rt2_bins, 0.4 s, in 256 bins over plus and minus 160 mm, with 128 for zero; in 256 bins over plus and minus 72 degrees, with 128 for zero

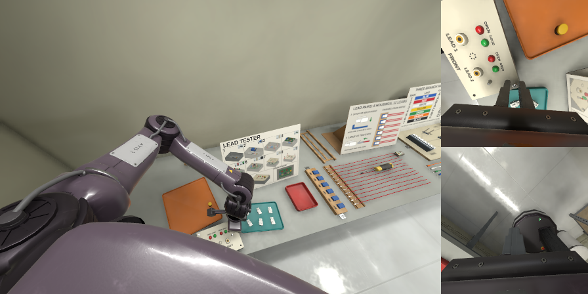R 129 -449 156, 1 1 -100, -99 12 -1, 0. L 290 29 62, 0 0 -100, 96 29 0, 16. Base. Head 20 50. Camera 125 24 755, 60 22 -77, 34 -94 0

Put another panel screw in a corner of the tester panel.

0 128 128 128 128 128 128 255 131 132 139 128 128 128 195 128 128 128 128 128
